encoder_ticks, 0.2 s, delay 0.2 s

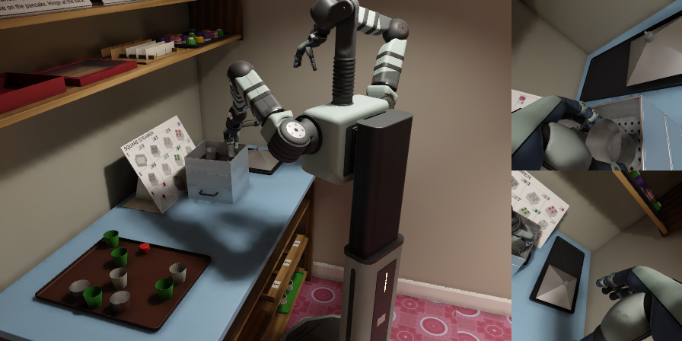R joints 170 39 64 107 83 -32 -27, 402 -204 517, -1 0 -100, 100 0 -1, 81, tips 13 -10 103, 18 89 104, 3 90 105, -11 90 102. L joints 125 -5 29 86 19 -2 -11, 600 14 187, 1 1 -100, -96 29 0, 48, tips 12 -8 105, 20 -69 106, 5 -69 105, -9 -34 54. Torso joints 777. Base. Camera -771 1059 863, 69 -59 -42, -66 -75 -3
3981,2488,2774,3270,2993,1683,1742,81,13,-10,103,18,89,104,3,90,105,-11,90,102,3474,1996,2378,3032,2269,2030,1927,48,12,-8,105,20,-69,106,5,-69,105,-9,-34,54,777,0,0,2048

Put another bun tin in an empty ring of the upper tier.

3981,2489,2774,3271,2993,1683,1742,81,13,-10,103,18,89,104,3,90,105,-11,90,102,3470,1996,2377,3032,2266,2035,1926,45,12,-10,105,19,-69,106,5,-68,106,-9,-34,54,777,0,0,2048
